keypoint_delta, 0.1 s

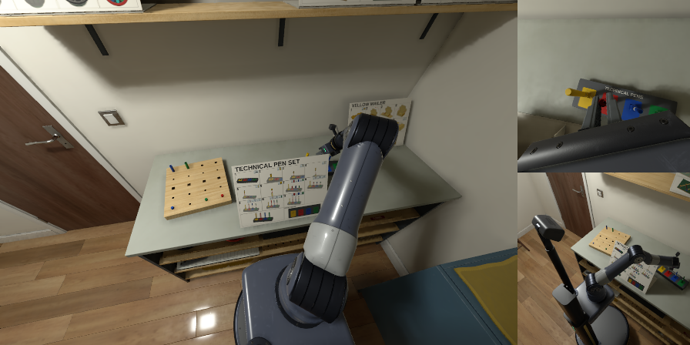R 329 638 682, -27 87 42, 84 0 54, 13. Base. Head -9 49. Camera 1598, 0 76 65, 100 0 0

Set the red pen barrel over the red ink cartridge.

R500511500511500507490500493 B500500500
